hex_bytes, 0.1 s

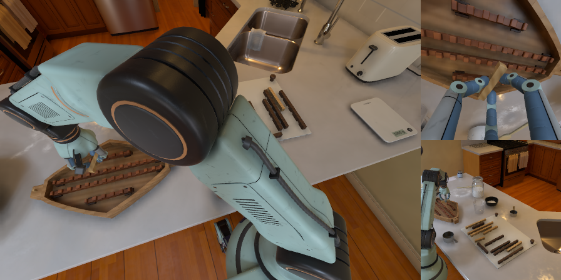R -376 493 227, -15 99 1, -99 -15 3, 24, tips 0 -12 148, 20 13 147, -20 13 147. Base. Camera 596, 0 86 52, 100 0 0

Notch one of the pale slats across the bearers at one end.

8769068297F0831710F01800800800800800800800800800800800800
